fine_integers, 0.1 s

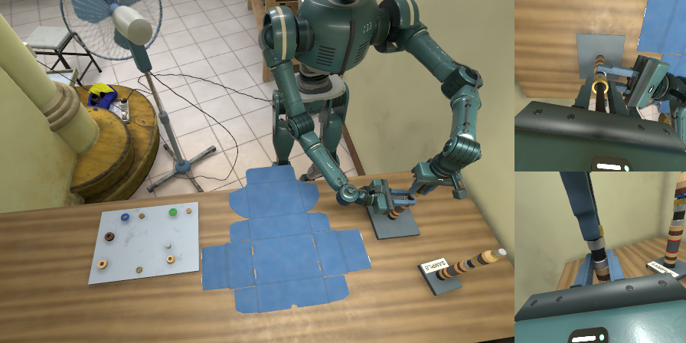R 591 127 165, 25 97 1, 97 -25 1, 24. L 591 129 218, 0 0 -100, -28 -96 0, 28. Base. Camera 894 -466 967, -53 12 -84, 20 98 1
59050,12683,16494,-13818,-10738,-14052,2441,59136,12871,21817,31073,-4452,38,2788,0,0,0

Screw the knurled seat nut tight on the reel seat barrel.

59076,12690,16431,-13842,-10749,-14028,1590,59134,12889,21836,31075,-4428,31,4288,18,-27,-4
